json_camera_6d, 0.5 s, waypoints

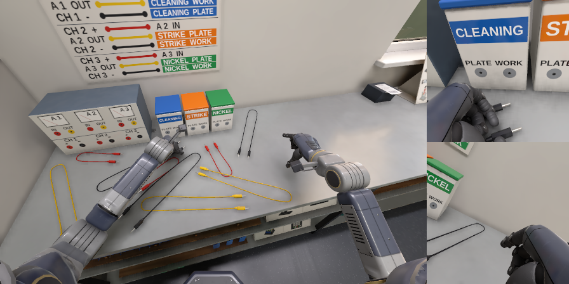R 276 29 636, -15 26 95, 0 -96 27, 72, tips 15 -12 123, 16 105 124, 6 44 74, -10 40 66, -21 39 60. L -155 32 770, 38 39 84, 63 56 -54, 6, tips 17 -31 106, 18 -61 107, 6 -43 74, -10 -40 66, -21 -39 60. Base. Head 0 46. Camera 585, 0 -70 -72
{"right": {"position": [0.276, 0.029, 0.636], "rotation": [-0.989, -0.041, -0.144, 0.001, -0.964, 0.267], "gripper": 0.072, "thumb": [0.015, -0.012, 0.123], "index": [0.016, 0.105, 0.124], "middle": [0.006, 0.044, 0.074], "ring": [-0.010, 0.040, 0.066], "little": [-0.021, 0.039, 0.060]}, "left": {"position": [-0.155, 0.032, 0.770], "rotation": [0.679, -0.733, 0.034, 0.630, 0.559, -0.539], "gripper": 0.006, "thumb": [0.017, -0.031, 0.106], "index": [0.018, -0.061, 0.107], "middle": [0.006, -0.043, 0.074], "ring": [-0.010, -0.040, 0.066], "little": [-0.021, -0.039, 0.060]}, "base": [0.000, 0.000, 0.000], "head": [-0.001, 0.799]}

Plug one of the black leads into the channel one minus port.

{"right": {"position": [0.276, 0.029, 0.636], "rotation": [-0.989, -0.041, -0.144, 0.001, -0.964, 0.267], "gripper": 0.071, "thumb": [0.015, -0.012, 0.123], "index": [0.016, 0.106, 0.124], "middle": [0.006, 0.043, 0.075], "ring": [-0.009, 0.041, 0.067], "little": [-0.021, 0.039, 0.060]}, "left": {"position": [-0.154, 0.044, 0.783], "rotation": [0.679, -0.734, 0.033, 0.631, 0.559, -0.539], "gripper": 0.007, "thumb": [0.017, -0.030, 0.106], "index": [0.018, -0.063, 0.108], "middle": [0.006, -0.043, 0.075], "ring": [-0.010, -0.040, 0.066], "little": [-0.021, -0.039, 0.059]}, "base": [0.000, 0.000, 0.000], "head": [-0.001, 0.801]}
